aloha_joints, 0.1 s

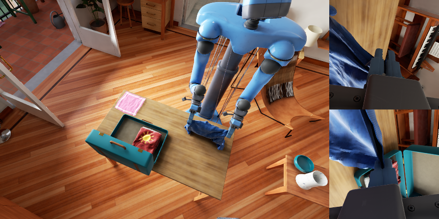R joints -16 2 140 -9 -98 -80, 499 -132 272, 69 4 -72, 72 0 69, 3. L joints -15 1 140 -8 -98 100, 498 140 272, 69 -4 -72, 72 1 69, 8. Torso joints 687. Base. Camera 1093 -118 1310, -50 -17 -85, -39 92 4
[-0.253, 0.019, 2.443, -0.141, -1.705, 1.740, 0.08, -0.276, 0.028, 2.435, -0.150, -1.711, -1.394, 0.03, 0.687, 0.000, 0.000, 0.000]

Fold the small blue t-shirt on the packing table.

[-0.254, 0.070, 2.470, -0.144, -1.782, 1.729, 0.06, -0.276, 0.076, 2.462, -0.152, -1.784, -1.405, 0.06, 0.668, 0.000, 0.000, 0.000]
